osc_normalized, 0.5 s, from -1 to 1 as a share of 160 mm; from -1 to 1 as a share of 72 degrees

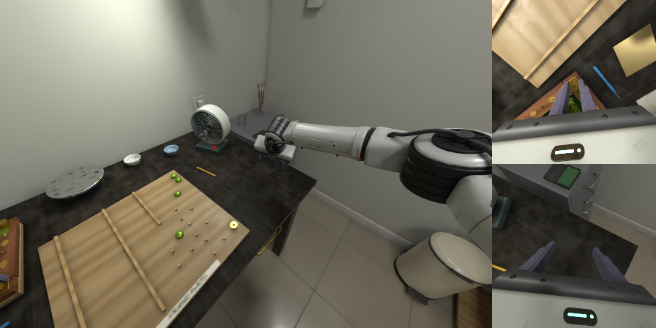R 689 -21 86, 52 0 -85, -22 -97 -14, 96. L 174 611 62, 0 0 -100, -92 -39 0, 23. Base. Camera 154 11 528, 75 10 -65, 14 -99 0

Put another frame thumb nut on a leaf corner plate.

[0.000, 0.000, 0.000, 0.000, 0.000, 0.000, -0.50, -0.005, -0.001, -0.001, 0.000, -0.001, -0.768, 0.99, 0.000, 0.000, 0.000]
